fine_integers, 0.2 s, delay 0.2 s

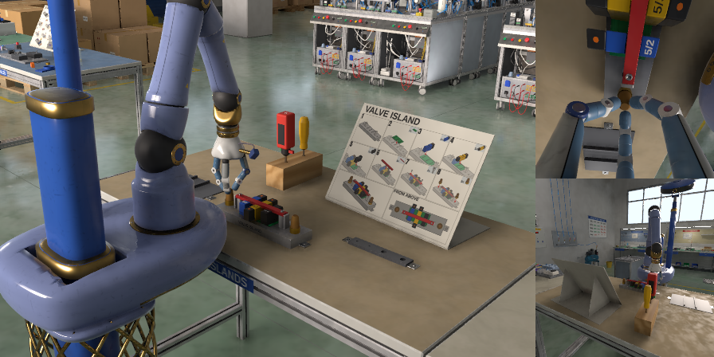R 351 111 77, 1 0 -100, -92 38 0, 15, tips 0 -15 145, 14 8 146, -13 8 145. Base. Camera -696 -1105 716, 65 67 -36, 71 -70 0
35082,11063,7740,-17439,26053,0,1522,0,-1534,14468,1410,830,14589,-1266,827,14514,0,0,0

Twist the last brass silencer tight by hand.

35116,11014,7296,-21015,23301,15,1874,0,-1760,14587,1510,930,14589,-1466,927,14614,-1,1,0
